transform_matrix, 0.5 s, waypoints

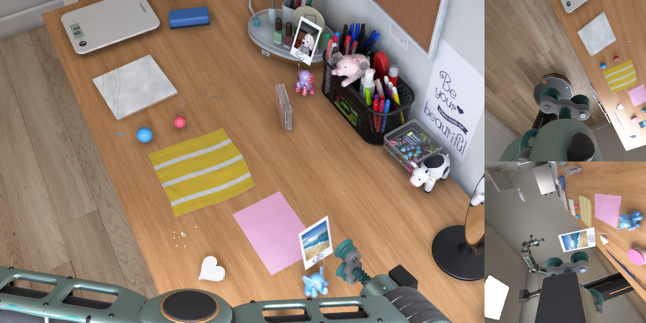R 341 -726 953, 60 79 -15, -9 -12 -99, 40. L 556 -31 1124, 0 0 -100, 0 -100 0, 40. Camera -65 -769 1707, 55 25 -79, 33 -94 -7
right matrix: 0.795 -0.094 0.600 0.341 -0.607 -0.122 0.785 -0.726 0.000 -0.988 -0.154 0.953; gripper: 0.040
left matrix: 1.000 0.000 0.000 0.556 0.000 -1.000 0.001 -0.031 0.000 -0.001 -1.000 1.124; gripper: 0.040

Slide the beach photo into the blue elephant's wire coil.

done
